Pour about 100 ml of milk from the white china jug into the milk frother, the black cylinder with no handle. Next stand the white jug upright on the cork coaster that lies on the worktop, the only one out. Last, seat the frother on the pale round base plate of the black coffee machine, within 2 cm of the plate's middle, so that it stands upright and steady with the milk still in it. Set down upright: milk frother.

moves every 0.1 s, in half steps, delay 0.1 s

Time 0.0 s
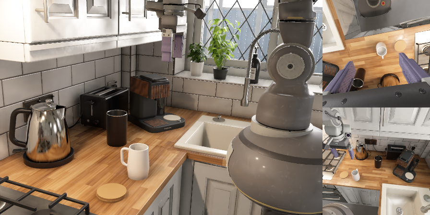C516 R512534505500600500464500407094e579437472

hold
R500504500
R500516500e500516500
R500534500e500534500
R500552500e500550500
R500564500e496556501
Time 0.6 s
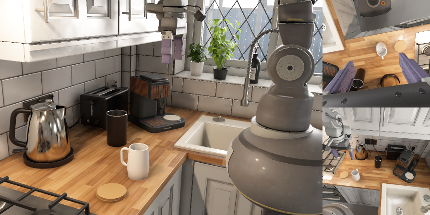C516 R512538505500600500464500407094e579441472

R500562500e497556501
R500560500e497556501
R502554501e500554500
R503552499e500554500
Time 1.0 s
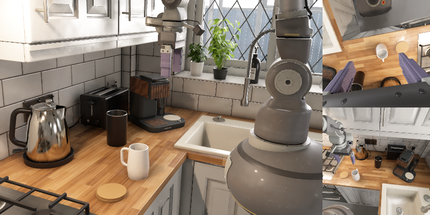C516 R512548505500600500464500407094e578451472

R500552500e500552500
R501550498e502552501
R500540500e505552498
R500524500e507538498
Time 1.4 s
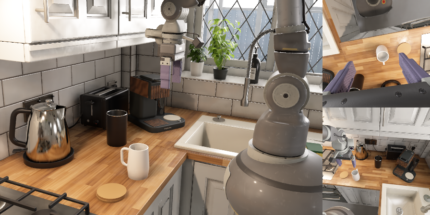C516 R512556505500600500464500407094e578457472

hold
hold
hold
hold
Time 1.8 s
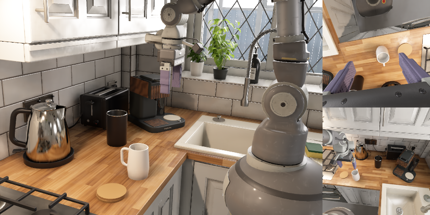C516 R512559505500600500464500407094e579462472

R496510501
R489522502500498500500
R475546506499490497500
R461568508499482497500
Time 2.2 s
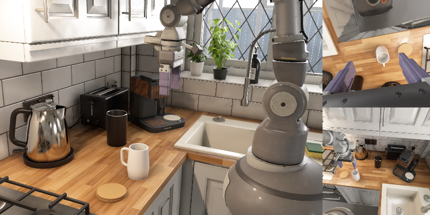C516 R510562506500600500465500406094e576462473

R448590509498472495500
R439606510498464493500e389536539
R435616511498460493500
R432620512500458494500
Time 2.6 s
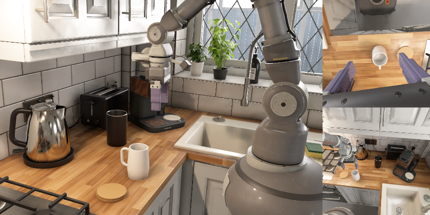C516 R502576507504600499480500402094e564466478

R436618513500460494500
R442612514499464496500
R452598511501472498500
R461580508500482500500
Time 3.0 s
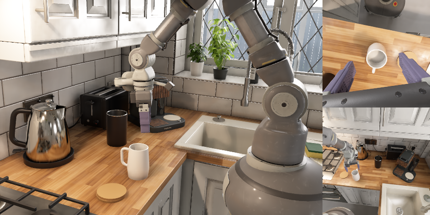C516 R491597510509600500504499400094e540479487

R475558504502490501500
R486538504
R493520502
R497508501
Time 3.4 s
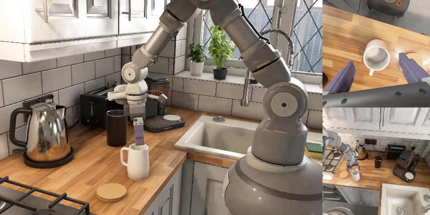C516 R487605510509600501509500400094e535483489

hold
hold
hold
R501508498
R501522498
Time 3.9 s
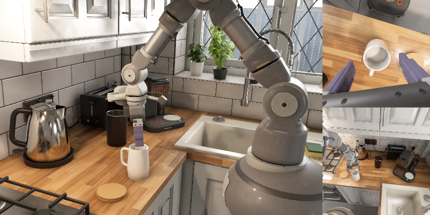C516 R487606510509600501508500400094e534484489

R501546498
R500566500
R500580500
R500582500
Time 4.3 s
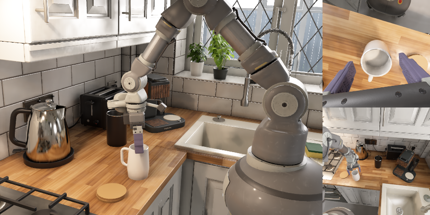C516 R487615510509600501508500400094e529489491

R501574498
R503560499
R502542501
R502528501
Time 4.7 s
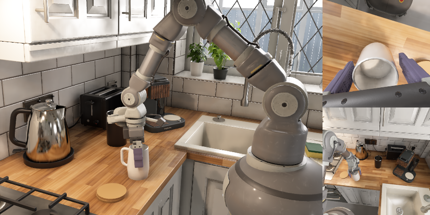C516 R487626510509600501508500400094e524495493

hold
R500506500
hold
R500500500500500500460
R500500500500500500460
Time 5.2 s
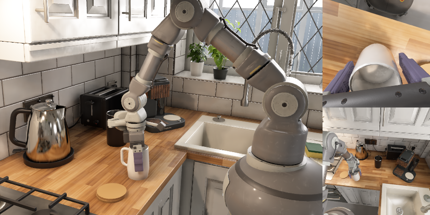C516 R487628510509600501508500400094e522497493

R500500500500500500460
hold
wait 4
R501498498500500500460
R501498498500500500490
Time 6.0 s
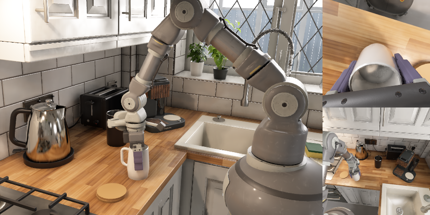C516 R487629510509600501508500400077e522498493

R501498498500500500490
R501498498500500500490
hold
hold
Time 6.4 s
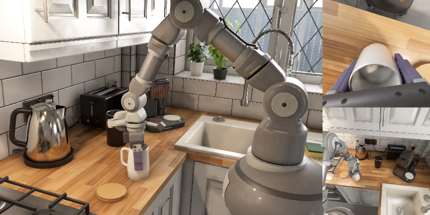C516 R487629510509600501508500400077e522497493

hold
hold
hold
hold
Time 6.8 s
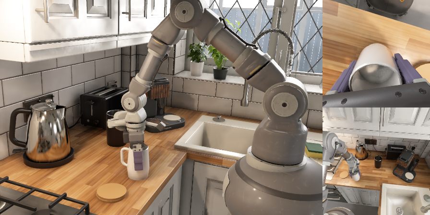C516 R487629510509600501508500400077e522497493

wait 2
R502488501
R500474500
R495452507
R485432518
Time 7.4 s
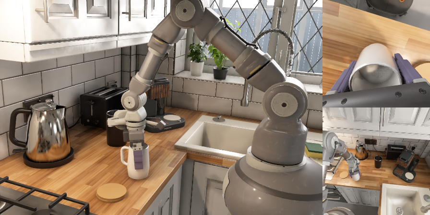C516 R487627510509600501508500400077e523497493

R465416539
R445412561499500502500
R426420582500500506500
R416434593499500515500
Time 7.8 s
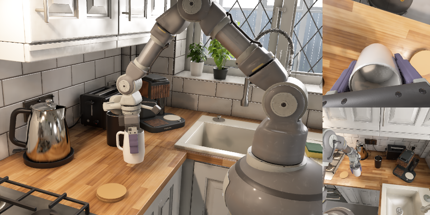C516 R481614517509600501508500400077e527492494

R407448601498500525500
R401456605496500535500
R401464607496498541500
R399468611497500545500
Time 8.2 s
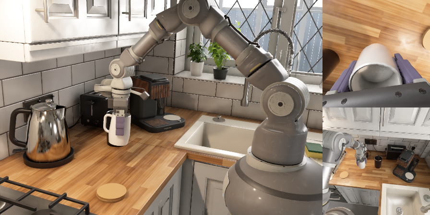C516 R463605536492600498509499400077e529497505

R399472611497500545500
R399476613497500545500
R401482613497500545500
R405488613497500545500
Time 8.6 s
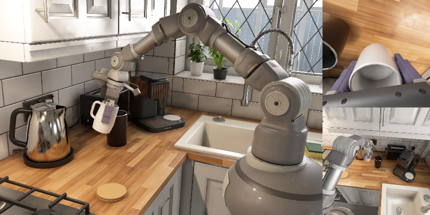C516 R446601554468595496510499401077e530507519

R414494612497500544500
R425500605499500540500
R445510591500502530500
R466518573499502521500
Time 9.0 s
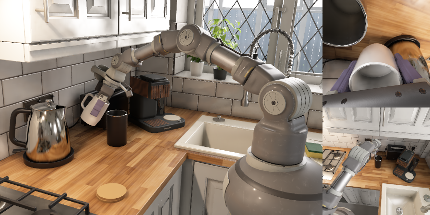C516 R434601570450587494511499401077e530520528

R488520547
R500518525
R505510510
hold
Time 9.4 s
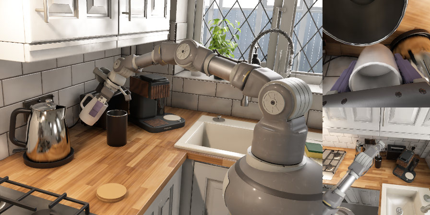C516 R432605578445583494510499401077e529533532

hold
hold
hold
R506486500499500510500
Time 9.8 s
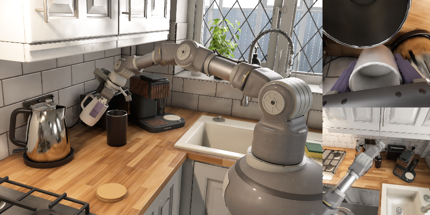C516 R432605579445583494510500400077e530534532

R513474500498500518500
R525460502498500529500
R533452503496500535500
R534456501495500538500
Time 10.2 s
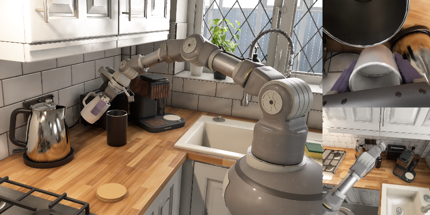C516 R434602579436577494510500400077e535529535

R532462501494500540500
R522476499495500543500
R511484500496500541500
R504490499497498533500
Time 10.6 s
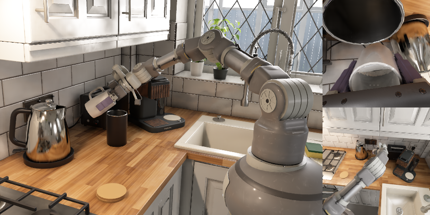C516 R439597579419558492510500400077e554528547

R502492501496498522500
R501494498497500516500
R501494498498500512500
R503494499498500512500
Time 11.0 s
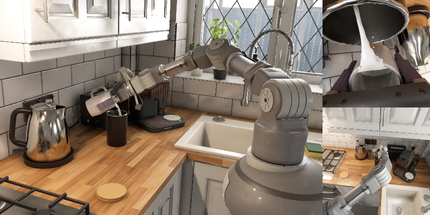C516 R439596579413549491510500401077e559533550

R503494499500500511500
R503496499498500512500
R503496499498500512500
R503496499498500512500
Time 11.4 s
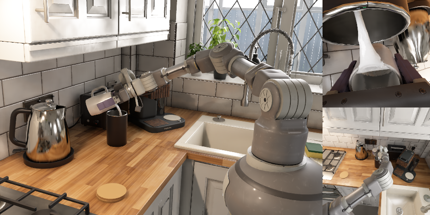C516 R439596579410543491510500400077e563538553

R503494499500500513500
R503496499500500511500
R502496501499500510500
R502496501499500510500
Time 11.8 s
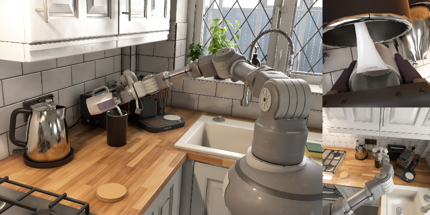C516 R439595579408538491510500401077e566543554

R502496501
R503494499500500506500
hold
R501496498499500504500
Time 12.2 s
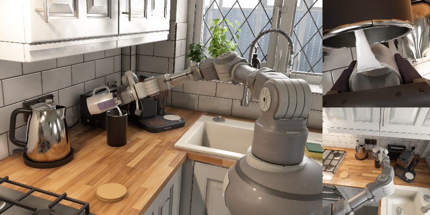C516 R439595579407534491510500400077e568545555

hold
hold
R501498498
R499500497503500486500
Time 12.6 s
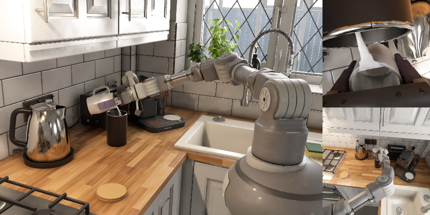C516 R439595579406534491510499400077e568546555

R499504497504498472500
R499502497506500458500
R498504499506500453500
R496504501507502451500
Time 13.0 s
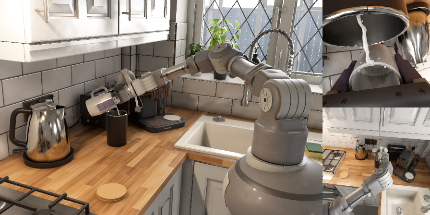C516 R439596579413548490511499401077e562537552

R489508500507500451500
R481512500507502456500
R477518500506502464500
R477520498506502472500
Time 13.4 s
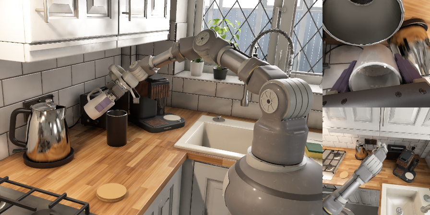C516 R437599579429570492511499401077e546525541

R482522498504500478500
hold
hold
hold
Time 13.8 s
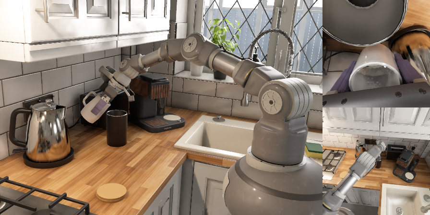C516 R434602578438578493510500401077e535528535

hold
R500498500
hold
hold
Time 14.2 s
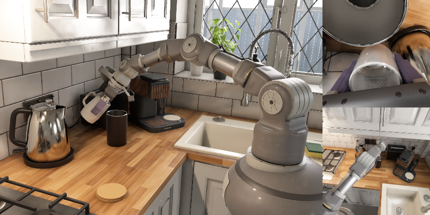C516 R434602579438578493510500401077e535529535

hold
hold
hold
hold
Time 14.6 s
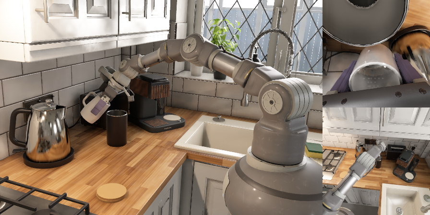C516 R434602579438578493510500401077e535529535

hold
hold
R500490494500500500500
R503484486
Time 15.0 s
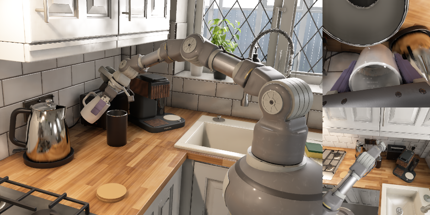C516 R434602579438578493510500401077e535529535

R516478466501500496500
R536478447501500492500
R560482421502500482500
R576488404501500473500
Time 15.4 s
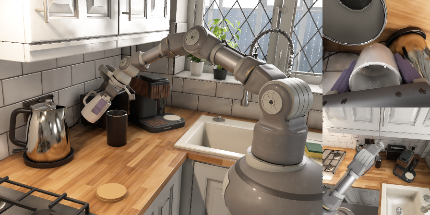C516 R438599571442581494510500400077e538518532

R584494388504500465500
R587498380503498461500
R584500375504498459500
R579502373502500458500
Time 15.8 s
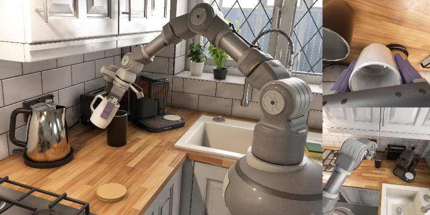C516 R450599555456590496510500400077e538504524

R572506368504500459500
R566508366504500459500
R561512364504500459500
R555514362504500459500
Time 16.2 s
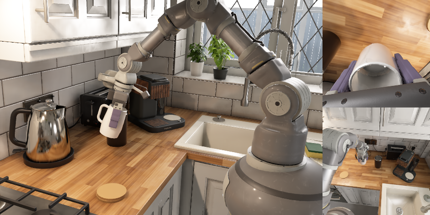C516 R462601533478598498510500400077e535492507

R547518362504500459500
R537522358503498461500
R527526359502498469500
R519532362502500477500e464510417
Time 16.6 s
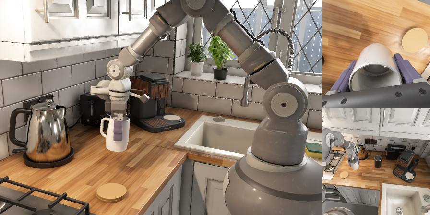C516 R469604510500600500510500400077e529489492

R509536372502500488500
R503540382
R497544399
R494546415
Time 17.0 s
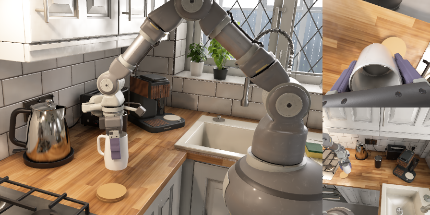C516 R470612487508600501510500400077e523492477

R493550436
R491550452
R495546473
R496538486
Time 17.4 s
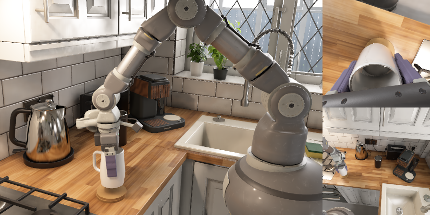C516 R469620478508600501510500401077e519496473

R499528496500500500500
R501518498
hold
hold
